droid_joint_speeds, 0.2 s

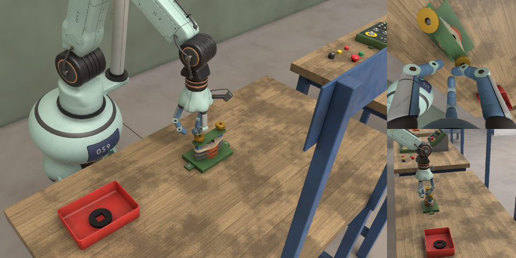R joints -7 4 112 -1 53 84, 391 52 109, 0 1 -100, 24 -97 -1, 25, tips 0 -26 146, 4 6 138, -24 13 146. Torso joints 190. Base. Camera 910 -649 791, -47 63 -61, 78 62 5

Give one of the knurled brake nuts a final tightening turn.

[-0.03, -0.11, 0.12, -0.01, -0.01, 0.03, 0.71, 0.000, 0.000, 0.000, 0.043, 0.018, 0.013, 0.000, 0.000, 0.000, 0.000, 0.000, 0.000, 0.00]
